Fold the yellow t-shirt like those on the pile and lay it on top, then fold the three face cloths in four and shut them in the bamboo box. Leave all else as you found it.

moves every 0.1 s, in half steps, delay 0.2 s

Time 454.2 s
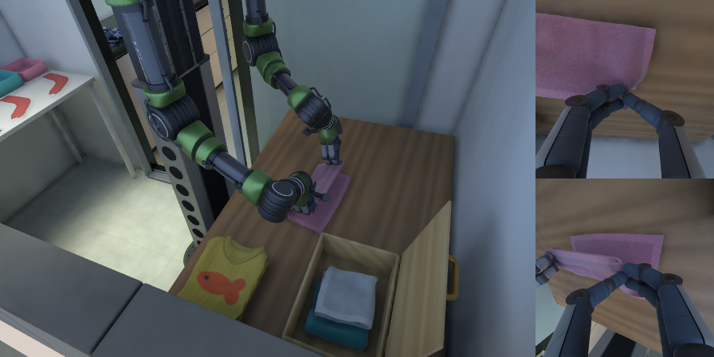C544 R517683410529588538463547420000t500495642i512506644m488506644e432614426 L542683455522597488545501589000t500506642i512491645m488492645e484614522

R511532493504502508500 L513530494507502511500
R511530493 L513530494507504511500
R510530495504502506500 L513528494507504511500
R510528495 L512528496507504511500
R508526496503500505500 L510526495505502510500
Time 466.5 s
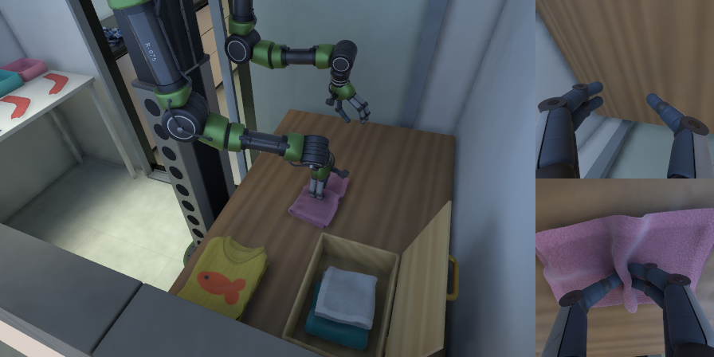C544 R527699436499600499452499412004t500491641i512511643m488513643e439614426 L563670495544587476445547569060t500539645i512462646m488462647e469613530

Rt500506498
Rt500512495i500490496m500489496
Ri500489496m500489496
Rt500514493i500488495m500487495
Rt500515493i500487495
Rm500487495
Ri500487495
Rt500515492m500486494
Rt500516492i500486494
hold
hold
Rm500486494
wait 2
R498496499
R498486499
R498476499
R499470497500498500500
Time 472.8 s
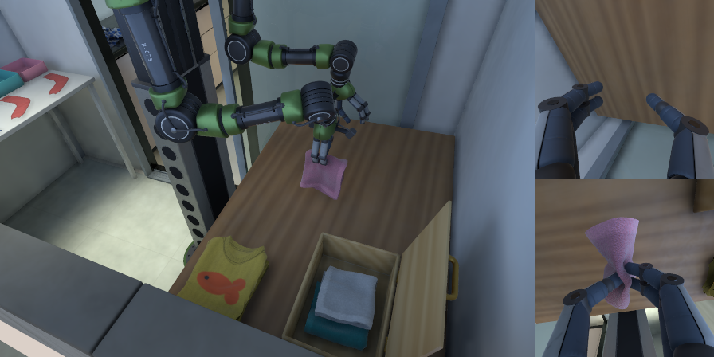C544 R528660433499600499454498411000t500492642i512508645m488509645e435614426 L563670495544587476445547569060t500539645i512462646m488462647e469613530

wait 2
R499486496499498497500
R502472488497498495500
R503460480496498494500
R504458476494498494500
R504458470494498494500
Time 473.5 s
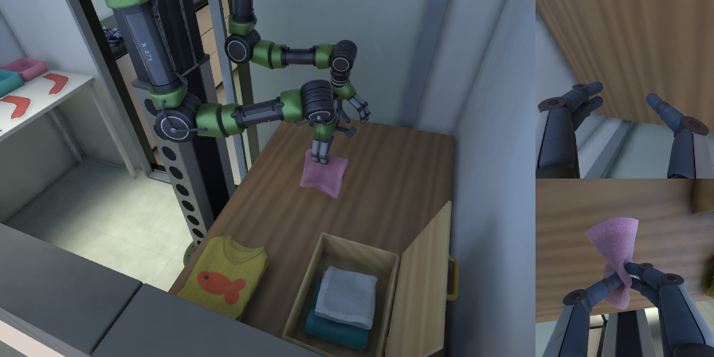C544 R528657432500600498454499411000t500492642i512508645m488509645e435614426 L563670495544587476445547569060t500539645i512462646m488462647e469613530

R505460466494498494500
R505460461494498494500
R505462460494498494500
R505464455494498494500
R505468453493498496500
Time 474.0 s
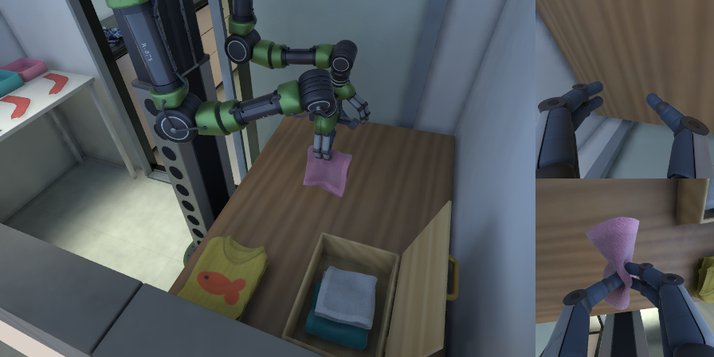C544 R529649426504600495455497411000t500492642i512508645m488509645e436614426 L563670495544587476445547569060t500539645i512462646m488462647e469613530

R507470449493498496500
R505474447495498496500
R506476445496498494500
R506480445496498494500
R506482439496498494500
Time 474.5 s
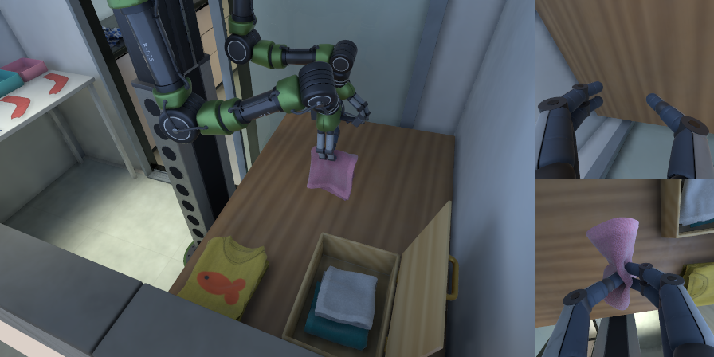C544 R530643416508599491456495410000t500492642i512508645m488509645e439614425 L563670495544587476445547569060t500539645i512462646m488462647e469613530

R507484430
R508486420499498497500
R507488410501498498500
R509488399503498499500
R509490393503498499500
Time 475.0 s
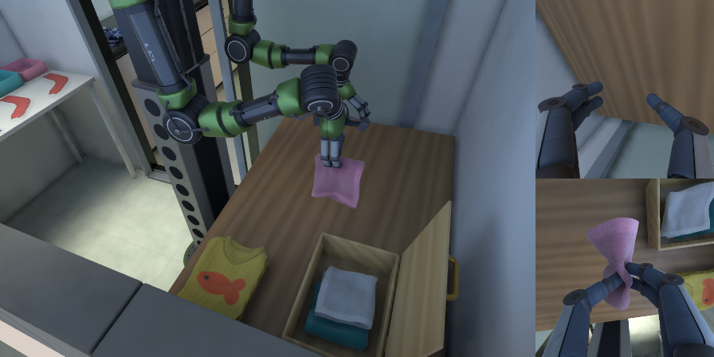C544 R532639404511599489457495410000t500492642i512508645m488509644e443613422 L563670495544586476445547569060t500539645i512462646m488462647e469613530

R508490389503498499500
R507490391501496498500
R506492394501496498500
R506494401
R504496413503498497500
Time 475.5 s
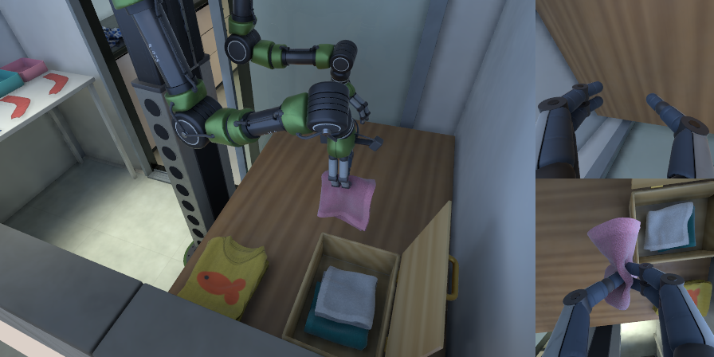C544 R534637383512599491459497409000t500492642i512508645m488509644e452611413 L563670495544587476445547569060t500539645i512462646m488462647e469613530

R505498423
R502498437503498499500
R501500448m500486494
R501502454501498503500
R501504458
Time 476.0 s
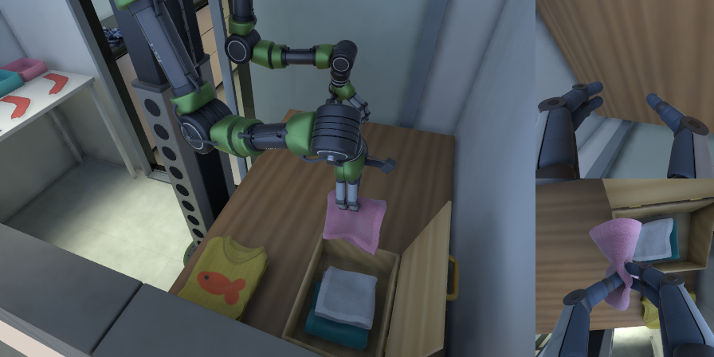C544 R535637367513599493460499408000t500492642i512508645m488509644e457608406 L563670495544587476445547569060t500539645i512462646m488462647e469613530

R503506461503500505500
R500508464503500505500
R501510466503500505500
R499512470
R500512475503498503500
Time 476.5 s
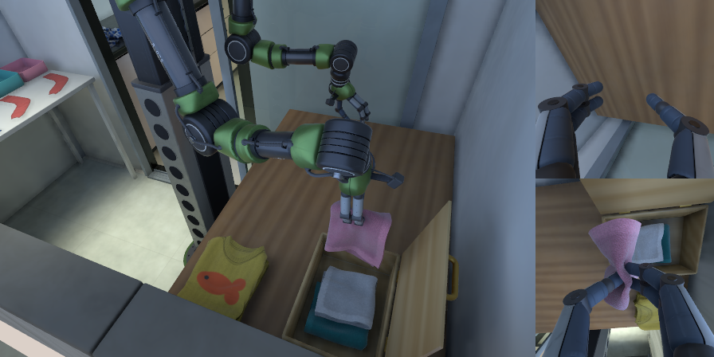C544 R535637359511599495461500408000t500492642i512508645m488509645e460606400 L563670495544587476445547569060t500539645i512462646m488462647e469613530

R499512478
R499516485503498503500
R499516489
R500512494501500503500
hold
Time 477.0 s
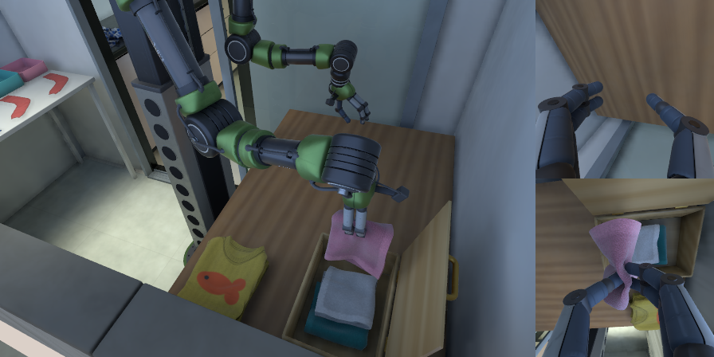C544 R536640355508600497461500408000t500492642i512508645m488509645e462604397 L563670495544587476445547569060t500539645i512462646m488462647e469613530

hold
hold
hold
hold
hold
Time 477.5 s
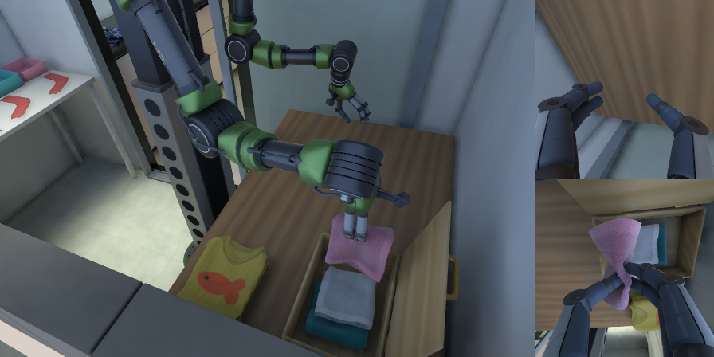C544 R536641354507600497461500408000t500492642i512508645m488509645e463604397 L563670495544587476445547569060t500539645i512462646m488462647e469613530

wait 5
R499502502
R499510502e503508499 L497510501e502510501
R497526501e503524499 L497526501e502526501
R497544501e501542498 L497544501e502542501
R497556501e501552498 L500556500e502554501
R497556501e503556499 L500556500e503556499
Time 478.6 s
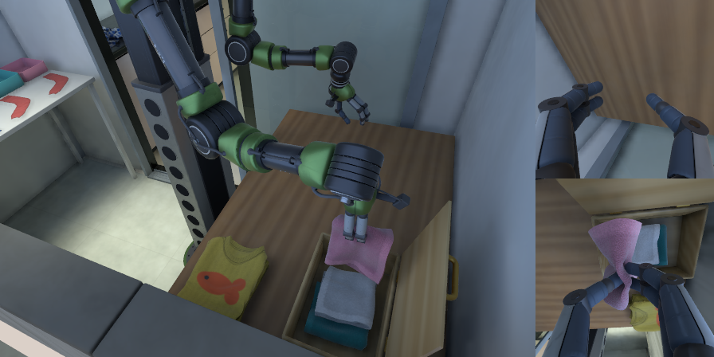C544 R536644354507600497461500408000t500492642i512508645m488509645e463606397 L563673495544587476445547569060t500539645i512462646m488462647e469615530

R499544502e503544499 L500544500e503546499
hold
hold
hold
R497502501
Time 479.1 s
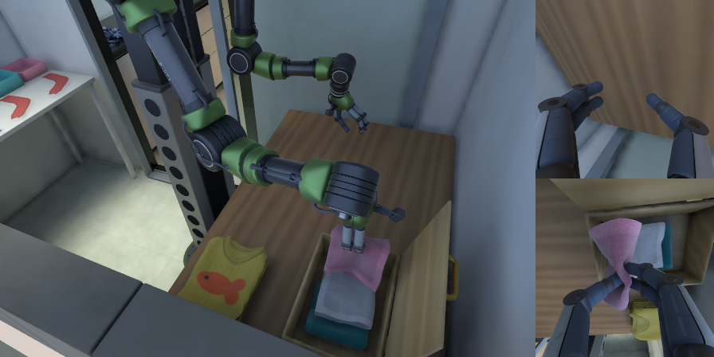C544 R536651354507600497461500408000t500492642i512508645m488509645e463614397 L563680495544587476445547569060t500539645i512462646m488462647e469623530

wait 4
R498506499501500503500
R497510497
R496514494501500504500
R492518491501500504500
R492518487501500504500
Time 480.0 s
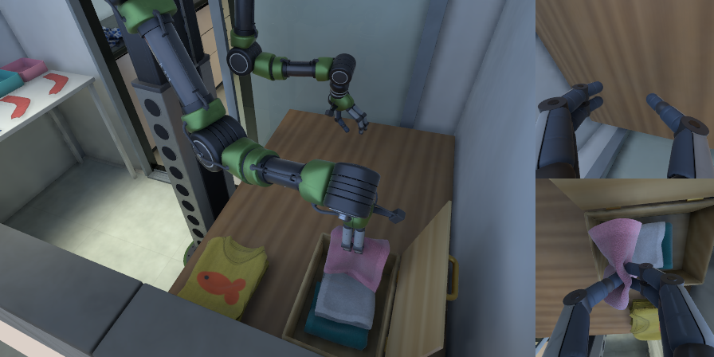C544 R536652354506600498461500408000t500492642i512508645m488509645e463614396 L563680495544587476445547569060t500539645i512462646m488462647e469623530

R491520482501500504500
R491520478
R487522475501500504500
R486522472503500505500
R486524472
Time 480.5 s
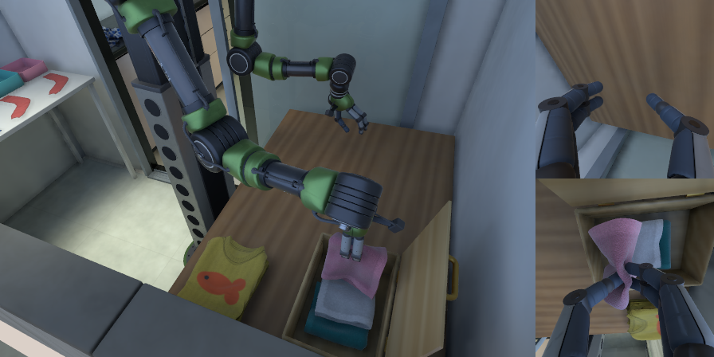C544 R534656351504600498461500408000t500492642i512508645m488509645e464613394 L563680495544587476445547569060t500539645i512462646m488462647e469623530

R487524470
R487524470502500501500
R485524470502500501500
R485526470504500501500
R485528470
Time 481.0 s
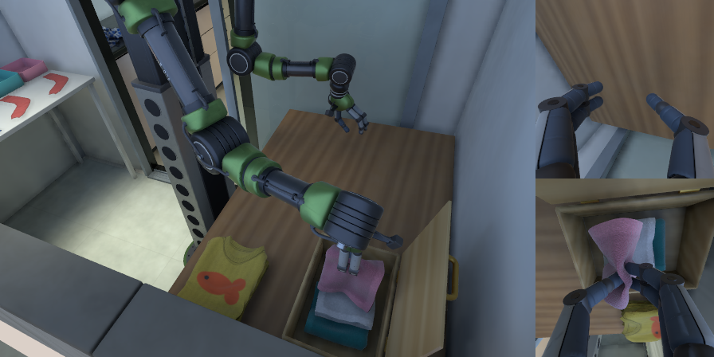C544 R532660345501600500461500408000t500492642i512508645m488509645e465611391 L563680495544587476445547569060t500539645i512462646m488462647e469623530

R485528470
R486530472502500501500
R486530472
R487532475
R487534475503500499500
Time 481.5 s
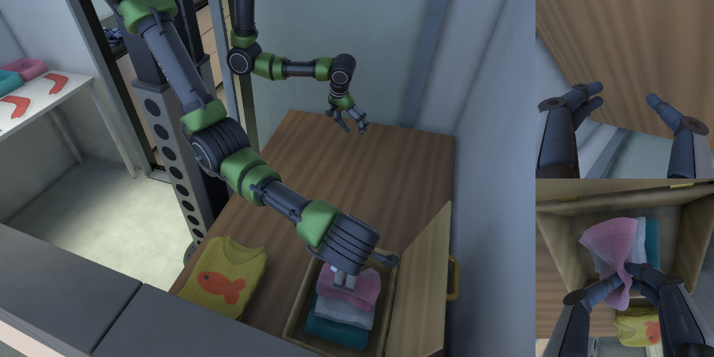C544 R529666339501600502461502408000t500492642i512508645m488509645e465609387 L563680495544587476445547569060t500539645i512462646m488462647e469623530

R487536477
R489534477
R490534480
R489532482
R489532484
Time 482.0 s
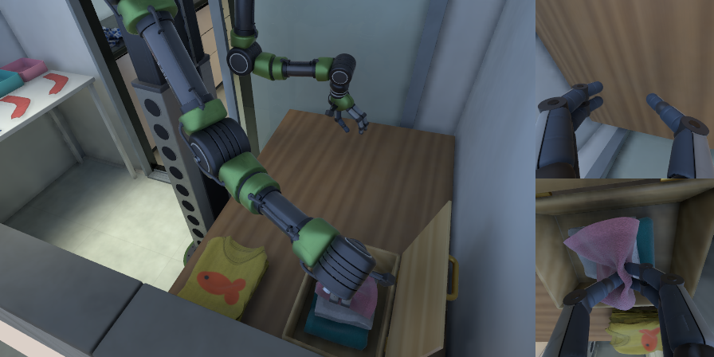C544 R527672334501600503461503408000t500492642i512508645m488509645e466606383 L563680495544587476445547569060t500539645i512462646m488462647e469623530

R491532484
R492530485
R494528487
R494524487
R493520489497500501500
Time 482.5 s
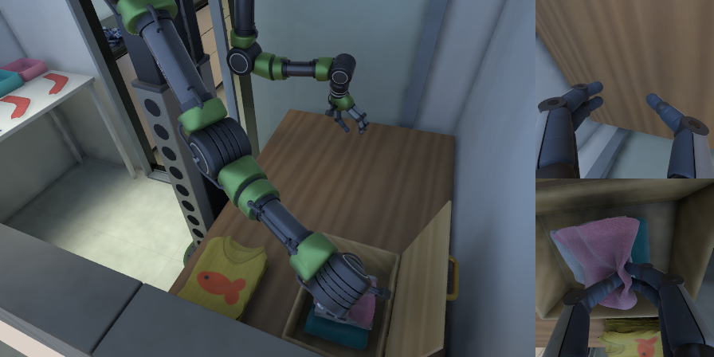C544 R526678331501600503461503408000t500492642i512508645m488509645e467604379 L563680495544587476445547569060t500539645i512462646m488462647e469623530

R495518490
R494518492496500501500
R496516494496500501500
R496512494496500501500
hold
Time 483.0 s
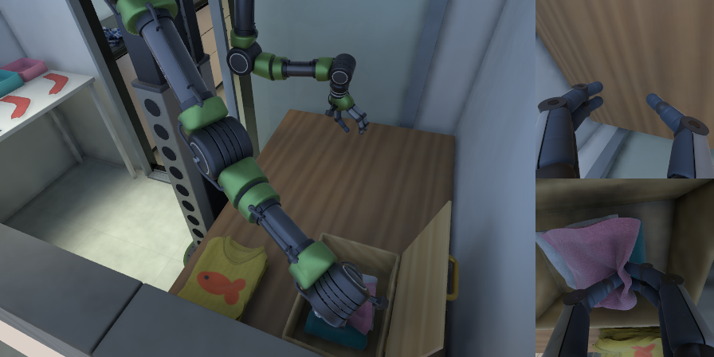C544 R525682329500600502461502408000t500492642i512508645m488509645e468602377 L563680495544587476445547569060t500539645i512462646m488462647e469623530

hold
R498502499
hold
hold
hold
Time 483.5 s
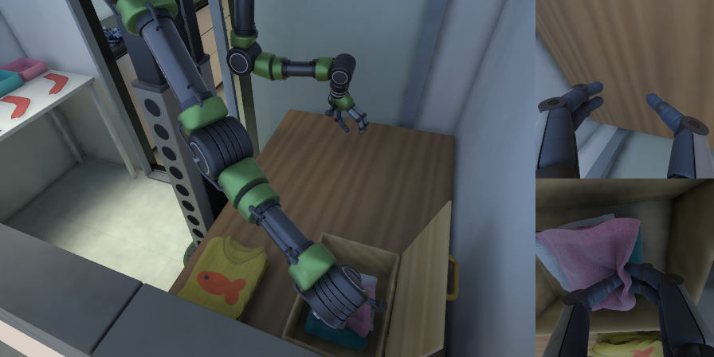C544 R524683328500600500461500408000t500492642i512508645m488509645e468602377 L563680495544587476445547569060t500539645i512462646m488462647e469623530

hold
R498502499497500501500
R497502497
R496504494495500503500
R494504492493500502500
R495504490492500504500
R494504492
R496504492495500503500t500512495i500490496m500490496
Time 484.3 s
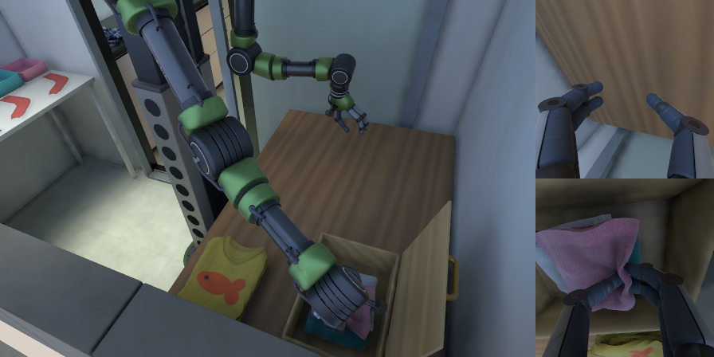C544 R524683327499600498461498408000t500492642i512508645m488509645e468602378 L563680495544587476445547569060t500539645i512462646m488462647e469623530

Rt500499501i500501500m500501500
R497502495t500491503i500508501m500508501
R496500494497500501500t500489503i500509501m500508501
R496500494t500486502i500512501m500511501
R496500494496500501500t500492501i500506501m500506501
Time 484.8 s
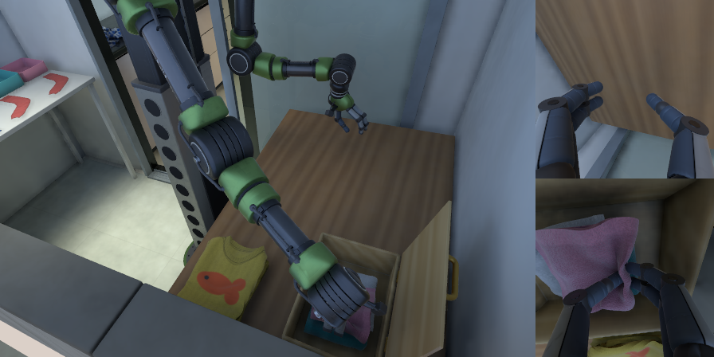C544 R523684325498600495461495408008t500488644i512513646m488513646e468602377 L563680495544587476445547569060t500539645i512462646m488462647e469623530

R496500494t500494500i500506500m500506500
R495502496496500501500t500496500i500504500m500505500
R495502496t500496500i500504500
R497502497497500501500
Rt500499500
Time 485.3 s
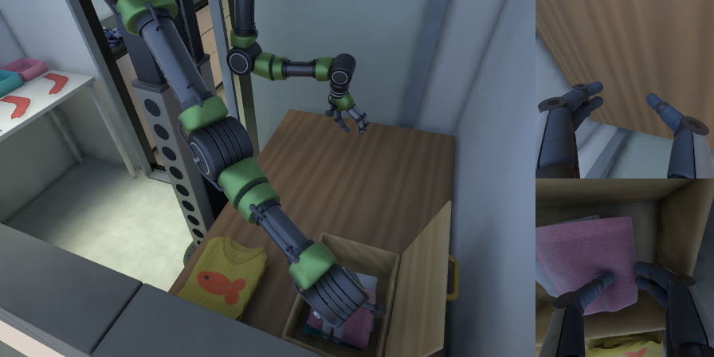C544 R523684324497600493461492408030t500476645i512523646m488523646e468602378 L563680495544587476445547569060t500539645i512462646m488462647e469623530

Ri500501500
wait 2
R497494501 L497496501
R497482501e500482500 L497482501e500482500
R497464501e500462500 L497466501e500464500
R500448500e503444499 L499450502e503448499
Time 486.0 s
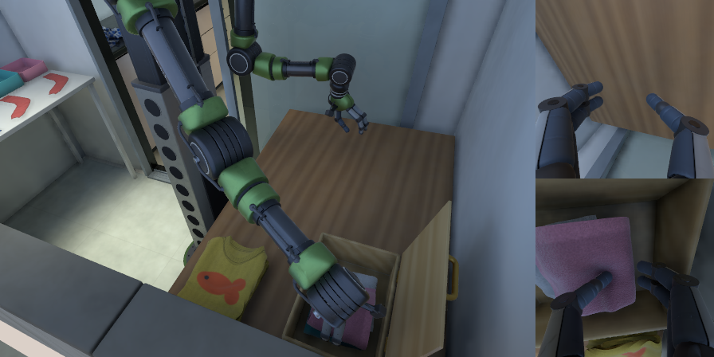C544 R523683323497600492461491408034t500474645i512525647m488525646e468602378 L563680495544587476445547569060t500539645i512462646m488462647e469623530

R499444502e503438499 L499446502e503442499
R499452502e503448499 L499454502e503450499
L499470502
hold
hold
